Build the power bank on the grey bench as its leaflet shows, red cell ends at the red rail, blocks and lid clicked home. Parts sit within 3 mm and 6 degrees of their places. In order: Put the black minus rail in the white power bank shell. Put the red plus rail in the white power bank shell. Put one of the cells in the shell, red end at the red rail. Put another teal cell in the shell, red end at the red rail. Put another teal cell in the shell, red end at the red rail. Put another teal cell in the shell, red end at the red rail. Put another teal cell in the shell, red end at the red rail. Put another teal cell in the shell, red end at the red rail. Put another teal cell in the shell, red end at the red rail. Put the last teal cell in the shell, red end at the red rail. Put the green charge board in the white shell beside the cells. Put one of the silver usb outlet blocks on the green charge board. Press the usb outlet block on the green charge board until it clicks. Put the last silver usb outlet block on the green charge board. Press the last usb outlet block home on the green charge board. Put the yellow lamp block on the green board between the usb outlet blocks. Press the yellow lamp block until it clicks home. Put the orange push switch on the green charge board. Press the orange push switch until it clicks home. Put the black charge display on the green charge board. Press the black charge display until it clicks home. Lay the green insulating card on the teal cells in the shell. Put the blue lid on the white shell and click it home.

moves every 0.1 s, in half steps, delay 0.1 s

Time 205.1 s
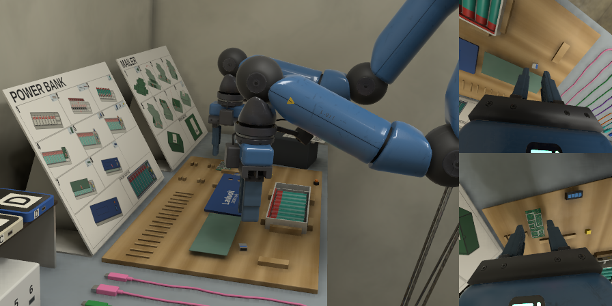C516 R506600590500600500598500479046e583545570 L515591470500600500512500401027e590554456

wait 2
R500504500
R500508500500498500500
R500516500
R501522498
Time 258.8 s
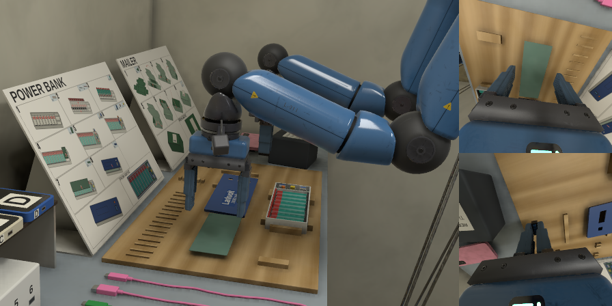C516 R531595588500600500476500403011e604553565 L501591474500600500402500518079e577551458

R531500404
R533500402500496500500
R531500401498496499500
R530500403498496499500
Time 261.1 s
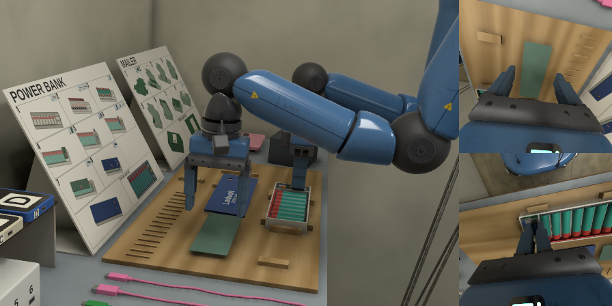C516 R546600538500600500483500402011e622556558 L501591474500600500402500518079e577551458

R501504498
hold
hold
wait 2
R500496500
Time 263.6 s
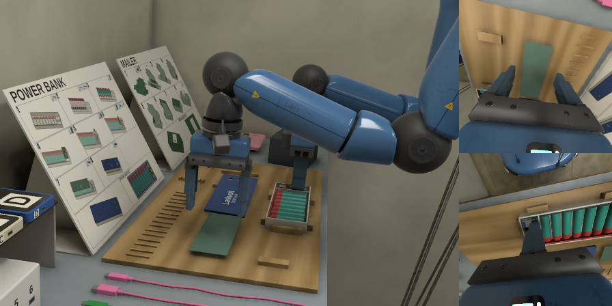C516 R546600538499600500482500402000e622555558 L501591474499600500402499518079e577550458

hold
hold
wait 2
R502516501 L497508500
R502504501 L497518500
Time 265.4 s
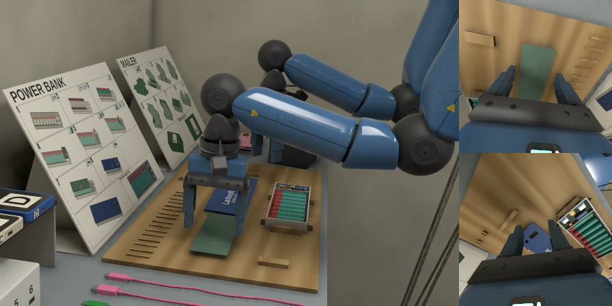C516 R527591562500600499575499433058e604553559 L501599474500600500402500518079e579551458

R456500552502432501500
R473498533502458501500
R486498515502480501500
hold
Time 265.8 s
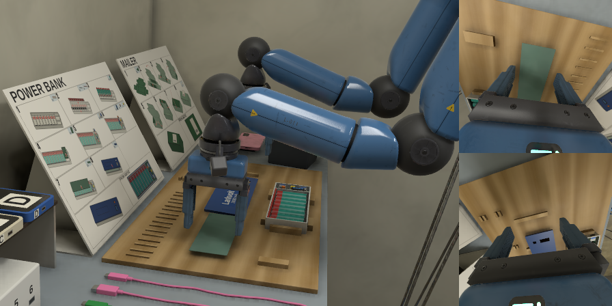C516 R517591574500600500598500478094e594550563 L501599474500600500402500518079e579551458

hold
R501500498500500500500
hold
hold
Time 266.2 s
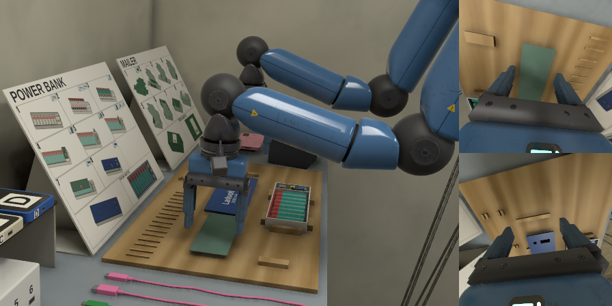C516 R517591574500600500598500481094e594550563 L501599474500600500402500518079e579551458

hold
hold
L501506498
L501512498
L503520500501498498500
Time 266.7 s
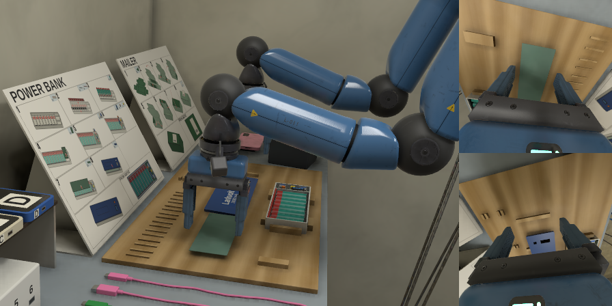C516 R516591574500600500598500481094e594550563 L501600474500600500402500518079e579551458

L503524500
L501520498
L501512498
L500504500
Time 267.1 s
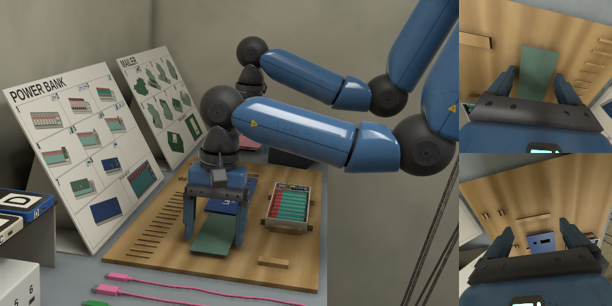C516 R516591574500600500598500481094e594550563 L501604473501600501401501517079e579551458

hold
L500498500499500502482
hold
L500500500
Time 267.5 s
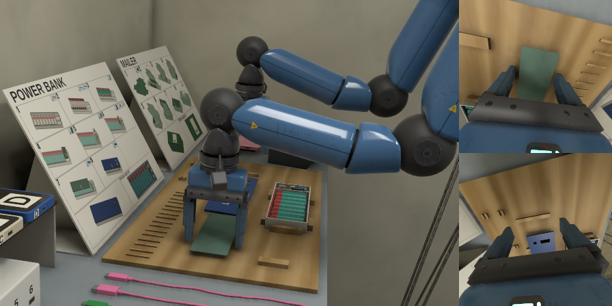C516 R516591574500600500598500481094e594550563 L501605473500600500401500517079e579551458

hold
hold
hold
L500498500
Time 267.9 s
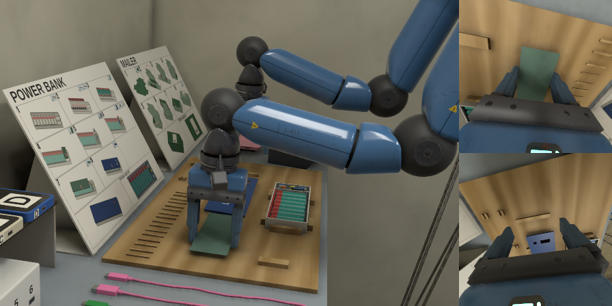C516 R516591574500600500598500481094e594550563 L501605473500600500401500517064e579551458

L500490500
L500480500
L500466500
L503456502
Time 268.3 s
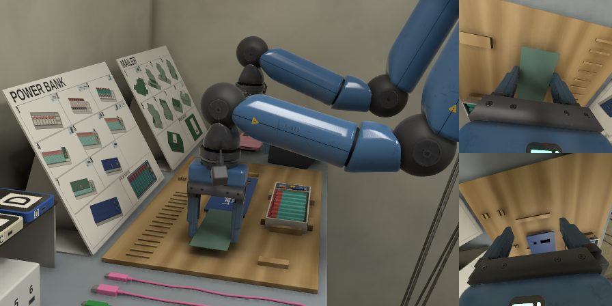C516 R516591574500600500598500481094e594550563 L501602473500600500401500517064e579551458

L513464512
L525478526
L544490545
L561498562
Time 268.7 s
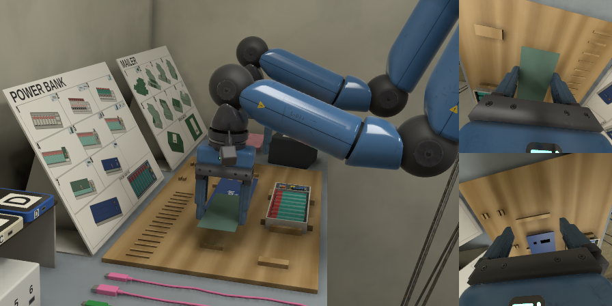C516 R516591574500600500598500481094e594550563 L505595477499600500401499517064e581552458

R502500501 L571500572
L574500575
L576500576
L574502575
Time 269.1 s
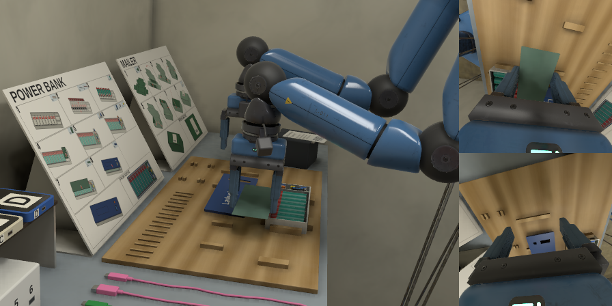C516 R517591574500600500598500481094e594550563 L520595493499600500401499517064e590554460

L566504566
L554506555
L535506536
L517506518
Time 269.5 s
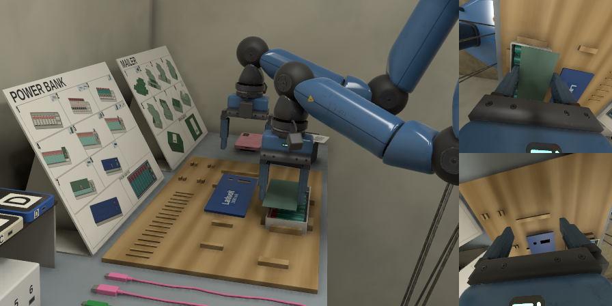C516 R517591574500600500598500481094e594550563 L534596507499600500401499517064e596555460

hold
L500502500501500498500
L500500500
hold
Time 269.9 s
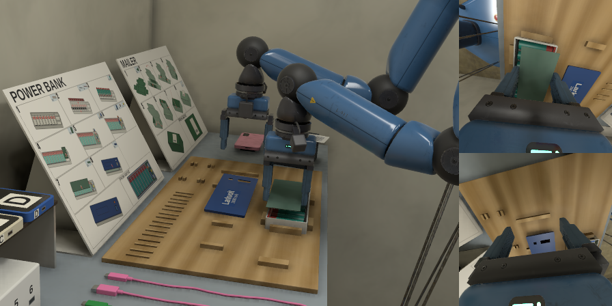C516 R517591574500600500598500481094e594550563 L535597508500600500401500517064e597555460

hold
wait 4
L502500497
L506502495
L510506493
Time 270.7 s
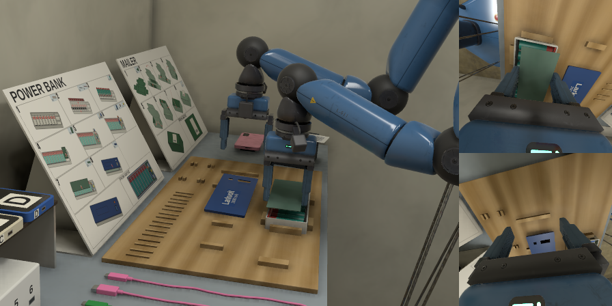C516 R517591574500600500598500481094e594550563 L536597507500600500401500517064e597555459

L510508493
L506512495
L502512497
L501510498
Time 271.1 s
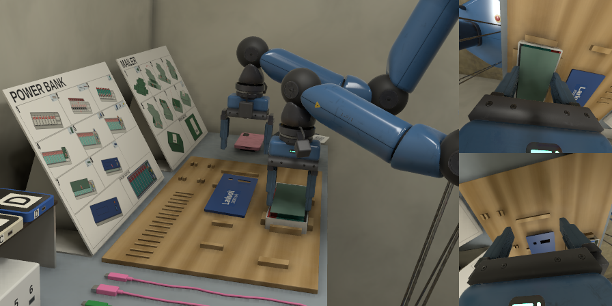C516 R517591574500600500598500481094e594550563 L537600506500600500401500517064e599555458

L500508500500500500510
L500504500500500500508
hold
hold
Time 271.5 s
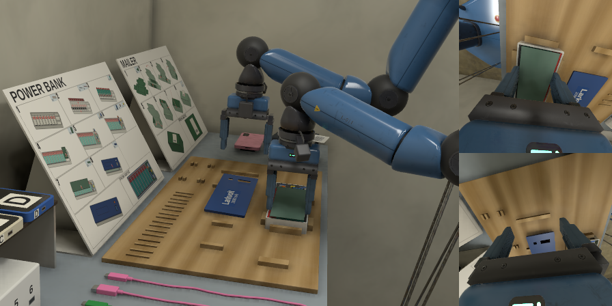C516 R517591574500600500598500481094e594550563 L537601506500600500401500517065e599555458

hold
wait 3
L500490500
L500480500
L500468500
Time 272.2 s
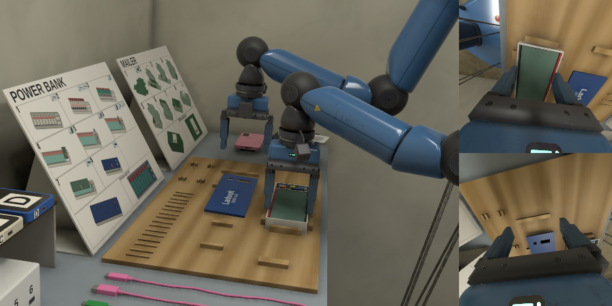C516 R517591574500600500598500481094e594550563 L537600506500600500401500517072e599555458

R500500497 L500460497
R498500489 L488464489
R496502475 L474476478
R493506450 L455488464
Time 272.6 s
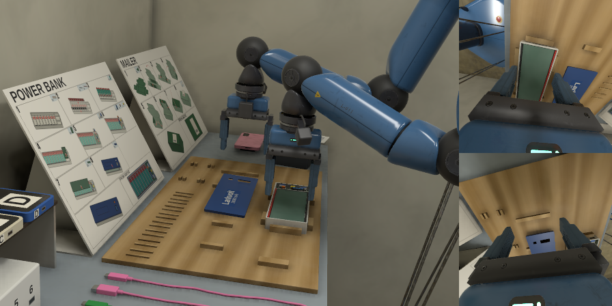C516 R516591572500600500598500481094e594550562 L535592504500600500401500517072e597555459

R488508426 L435496450
R484510414 L427500441
R482510410 L424500438
R484512411 L422500437
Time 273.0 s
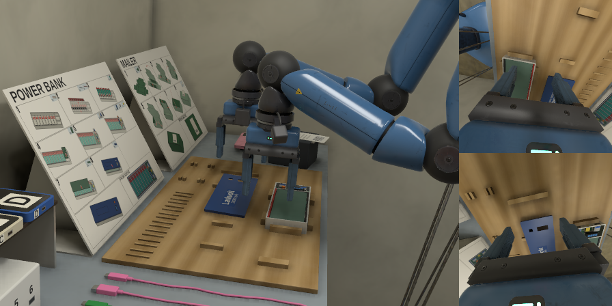C516 R513593556500600500598500481094e591549557 L521591493501600501401501517072e589554460

R486512418 L424498438
R491516438 L427498441
R494516461 L432500447
R498514483 L451500461
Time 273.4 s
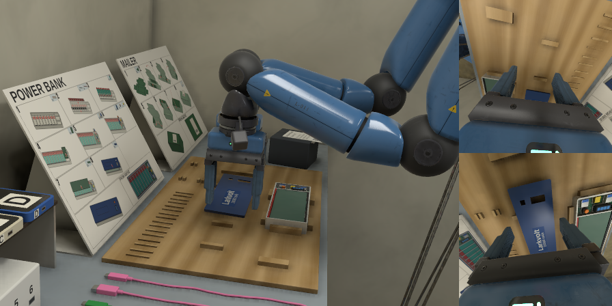C516 R511596541500600501598500481094e589548553 L506591482501600501401501517072e580551460

R501510496 L471498476
L487498490
hold
R500500500 L500498500
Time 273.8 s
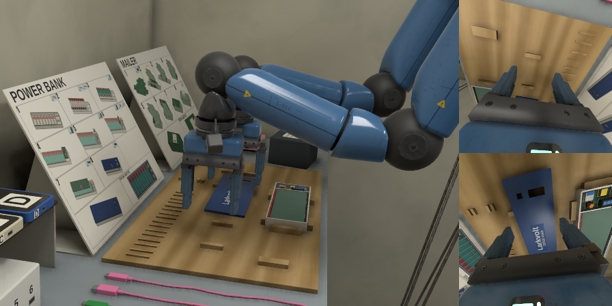C516 R510598539500600500598500481094e589548552 L499591476501600501401501517072e575550459

hold
hold
hold
hold
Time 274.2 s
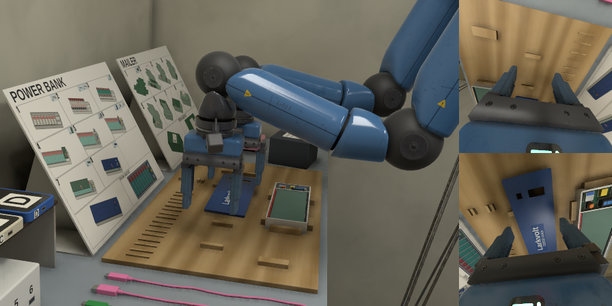C516 R510599539500600500598500481094e589548552 L499591476500600500401500517072e575550459

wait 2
R502504501
R502510504
R505518506500498500500
R506522509
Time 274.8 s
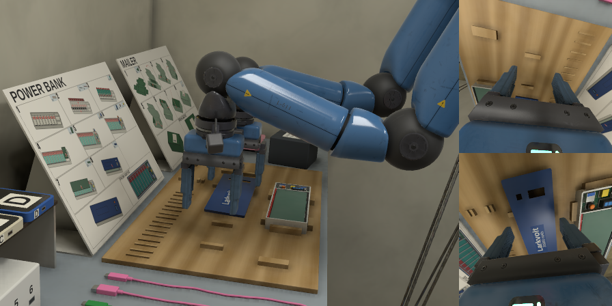C516 R510600539500600500598500481094e589548553 L499591476500600500401500517072e575550459

R504522505
R502520504
R502516501
R500508500
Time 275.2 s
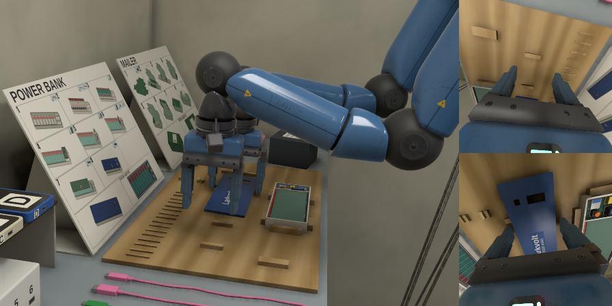C516 R511604541500600500598500482094e590548553 L499591476500600500401500517072e575550459

R500502500
hold
R500500500500500500476
hold
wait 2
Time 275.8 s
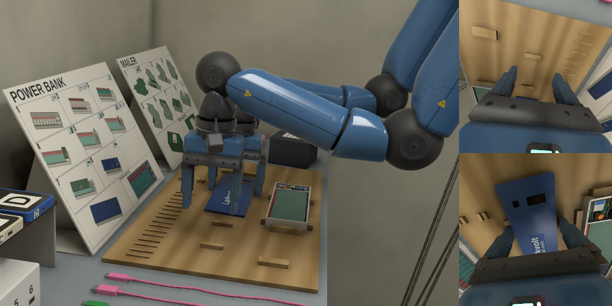C516 R511606541500600500598500482094e590548553 L499591476500600500401500517072e575550459

hold
hold
R500498500
R500490500
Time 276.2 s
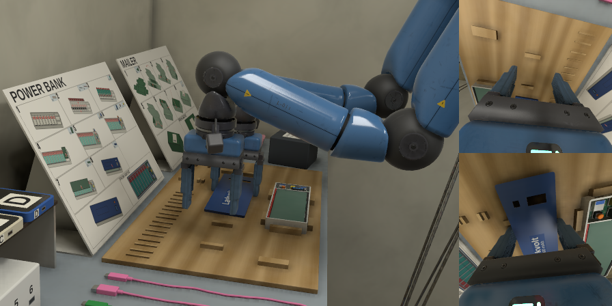C516 R511606541500600500598500482082e590548553 L499591476500600500401500517072e575550459

R500480500
R502466501
R503454500
R509458494
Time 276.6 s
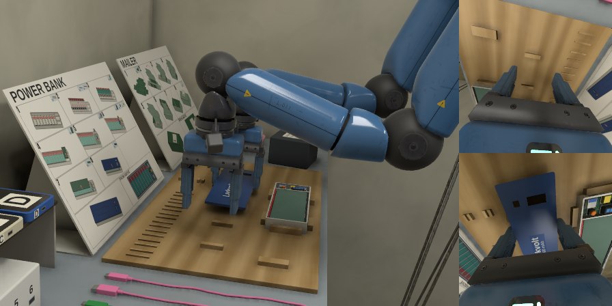C516 R511600541500600500598500482082e590548553 L499591476500600500401500517072e575550459

R519472484
R540486470497498498500
R559494457495498496500
R569500451496500495500
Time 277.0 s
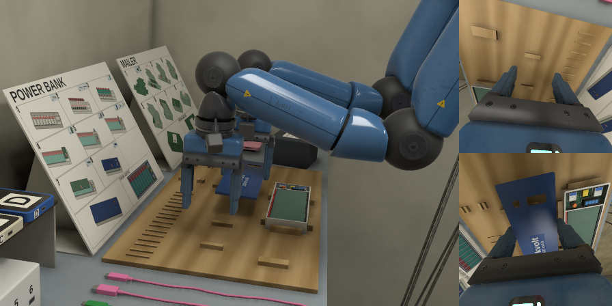C516 R518595536501600499598499483082e593550552 L498591476500600500401500517072e575550459

R565504453496500495500
R544504468
R524504485 L500500500
R509502494
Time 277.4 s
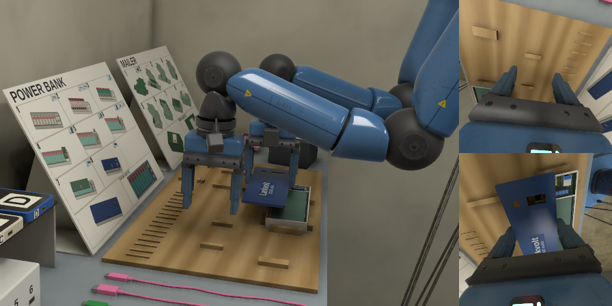C516 R529595528503600497598497483082e602552552 L499591476500600500401500517072e575550459

hold
hold
hold
hold
hold
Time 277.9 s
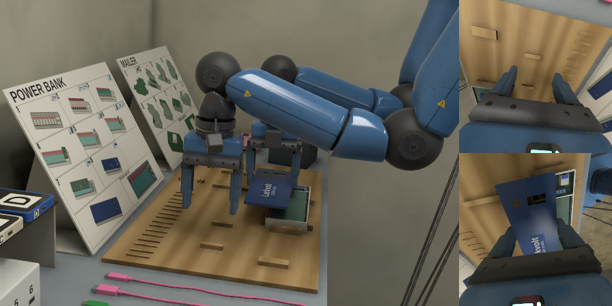C516 R530596527503600497598496483082e603553552 L499591476500600500401500517072e575550459

hold
R506502499
R512504497
R524506495500500503500
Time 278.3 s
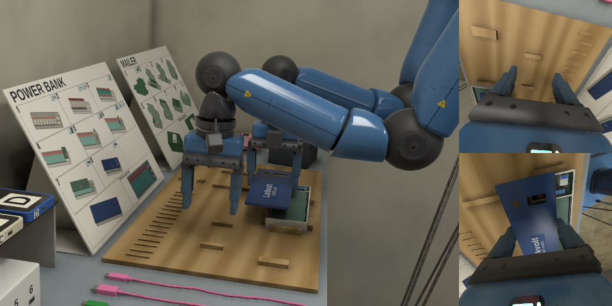C516 R531596527503600497598496483082e604553552 L499591476500600500401500517072e575550459

R534510495499500504500
R538512496
R536510495500500503500
R526508495500500503500
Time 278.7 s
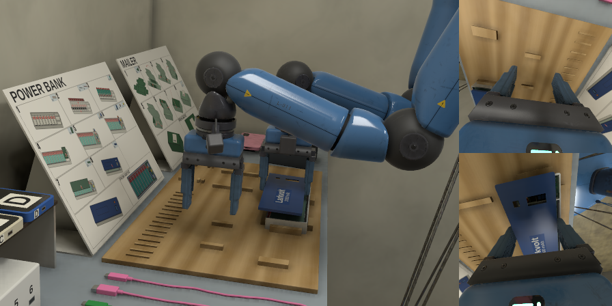C516 R538598526501600497598499483082e610554554 L499591476500600500401500517072e575550459

R517508498
R507508498
R503510500
R500508500
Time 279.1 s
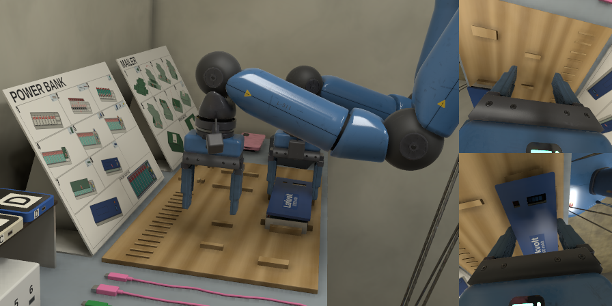C516 R541600525500600497598500483082e615555555 L499591476500600500401500517072e575550459

R500506500
R497506500
R494506501
hold
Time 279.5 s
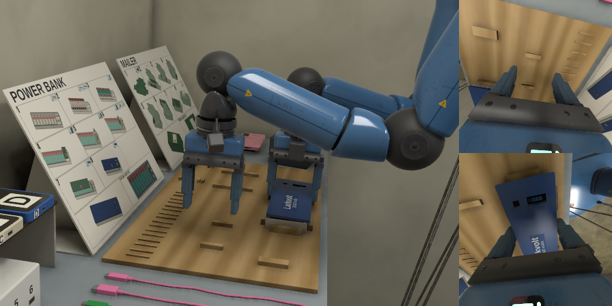C516 R541601525499600497598500483082e615555555 L499591476500600500401500517072e575550459

R494508501
R494510501498500493500
R497510500497500490500
hold
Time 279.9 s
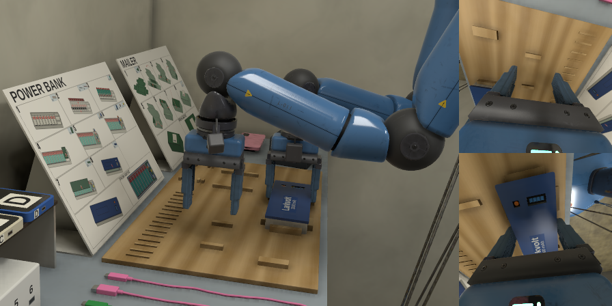C516 R540602525503600496598496483082e613555554 L499591476500600500401500517072e575550459

hold
hold
R499504502
R499508502
R500516500
